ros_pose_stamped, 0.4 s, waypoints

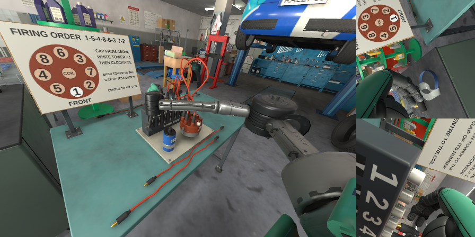R 685 -285 995, 41 -87 -25, 90 43 1, 19, tips 16 30 124, 24 64 125, 5 63 125, -10 41 65, -21 39 58. L 470 369 1145, 35 68 -64, -75 61 25, 24, tips 15 -27 124, 24 -66 125, 7 -66 125, -10 -40 66, -21 -39 60. Base. Head -30 22. Camera 179 -46 1235, 70 -46 -54, -49 -87 11
right_pose: {position: {x: 0.6851, y: -0.2847, z: 0.9948}, orientation: {x: 0.425, y: 0.667, z: -0.325, w: 0.518}}
right_gripper: {position: 0.0187}
right_thumb: {thumb_x: 0.0156, thumb_y: 0.0302, thumb_z: 0.1242}
right_index: {index_x: 0.0243, index_y: 0.0644, index_z: 0.1255}
right_middle: {middle_x: 0.0051, middle_y: 0.0634, middle_z: 0.1254}
right_ring: {ring_x: -0.0097, ring_y: 0.0405, ring_z: 0.0645}
right_little: {little_x: -0.0213, little_y: 0.0389, little_z: 0.0584}
left_pose: {position: {x: 0.4704, y: 0.3688, z: 1.1449}, orientation: {x: -0.342, y: 0.839, z: 0.278, w: 0.321}}
left_gripper: {position: 0.0239}
left_thumb: {thumb_x: 0.0152, thumb_y: -0.0272, thumb_z: 0.1245}
left_index: {index_x: 0.0239, index_y: -0.0660, index_z: 0.1252}
left_middle: {middle_x: 0.0065, middle_y: -0.0662, middle_z: 0.1248}
left_ring: {ring_x: -0.0098, ring_y: -0.0400, ring_z: 0.0659}
left_little: {little_x: -0.0212, little_y: -0.0393, little_z: 0.0597}
base: {forward: 0.0000, left: 0.0000, turn_left: 0.000}
head: {pan: -0.521, tilt: 0.384}

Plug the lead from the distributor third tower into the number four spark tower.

right_pose: {position: {x: 0.6855, y: -0.2830, z: 0.9973}, orientation: {x: 0.422, y: 0.674, z: -0.327, w: 0.511}}
right_gripper: {position: 0.0245}
right_thumb: {thumb_x: 0.0152, thumb_y: 0.0268, thumb_z: 0.1245}
right_index: {index_x: 0.0242, index_y: 0.0666, index_z: 0.1256}
right_middle: {middle_x: 0.0063, middle_y: 0.0659, middle_z: 0.1253}
right_ring: {ring_x: -0.0097, ring_y: 0.0405, ring_z: 0.0658}
right_little: {little_x: -0.0212, little_y: 0.0389, little_z: 0.0595}
left_pose: {position: {x: 0.4705, y: 0.3685, z: 1.1447}, orientation: {x: -0.341, y: 0.839, z: 0.278, w: 0.321}}
left_gripper: {position: 0.0236}
left_thumb: {thumb_x: 0.0153, thumb_y: -0.0271, thumb_z: 0.1245}
left_ring: {ring_x: -0.0098, ring_y: -0.0401, ring_z: 0.0661}
left_little: {little_x: -0.0211, little_y: -0.0390, little_z: 0.0597}
base: {forward: 0.0001, left: 0.0000, turn_left: 0.000}
head: {pan: -0.518, tilt: 0.384}
